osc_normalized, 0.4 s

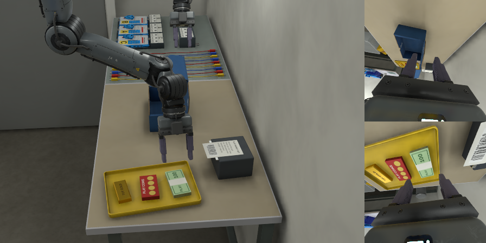R 354 -416 103, 2 -36 -93, 100 7 0, 68. L 435 150 210, -3 -54 -84, 100 -4 -1, 42. Base. Camera 254 -1438 913, 9 83 -56, 99 -11 0

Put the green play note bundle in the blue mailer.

[-0.017, 0.000, -0.389, 0.013, -0.007, 0.139, -0.51, 0.000, 0.000, 0.000, 0.000, 0.000, 0.000, 0.11, 0.000, 0.000, 0.000]
